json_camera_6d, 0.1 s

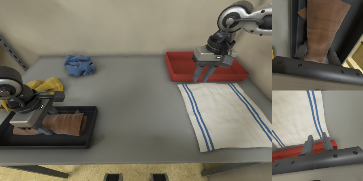R 250 -49 450, 0 66 75, -100 0 0, 28. L -304 121 423, 0 67 74, 2 74 -67, 53. Base. Head 0 49. Camera 417, 0 -66 -75
{"right": {"position": [0.250, -0.049, 0.450], "rotation": [0.003, 0.753, -0.658, -1.000, 0.003, -0.001], "gripper": 0.028}, "left": {"position": [-0.304, 0.121, 0.423], "rotation": [1.000, -0.016, 0.013, 0.021, 0.745, -0.667], "gripper": 0.053}, "base": [0.000, 0.000, 0.000], "head": [-0.001, 0.850]}

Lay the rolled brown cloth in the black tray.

{"right": {"position": [0.249, -0.049, 0.450], "rotation": [0.003, 0.753, -0.659, -1.000, 0.004, -0.001], "gripper": 0.028}, "left": {"position": [-0.304, 0.122, 0.424], "rotation": [1.000, -0.016, 0.012, 0.021, 0.750, -0.661], "gripper": 0.081}, "base": [0.000, 0.000, 0.000], "head": [-0.001, 0.853]}
